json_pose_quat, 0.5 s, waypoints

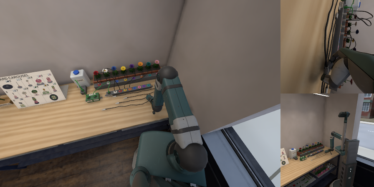R 549 155 10, 67 -31 -68, 44 90 2, 2, tips 18 34 106, 18 58 108, 7 44 67. Base. Head 10 57. Camera 9 185 893, 53 9 -84, 17 -99 0
{"arm": {"position": [0.549, 0.155, 0.010], "rotation": [0.394, 0.210, 0.891, -0.083], "gripper": 0.002, "thumb": [0.018, 0.034, 0.106], "index": [0.018, 0.058, 0.108], "middle": [0.007, 0.044, 0.067]}, "base": [0.000, 0.000, 0.000], "head": [0.172, 0.998]}

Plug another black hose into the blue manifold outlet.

{"arm": {"position": [0.550, 0.163, 0.048], "rotation": [0.291, 0.381, 0.878, 0.021], "gripper": 0.000, "thumb": [0.019, 0.049, 0.098], "index": [0.021, 0.044, 0.100], "middle": [0.007, 0.045, 0.063]}}
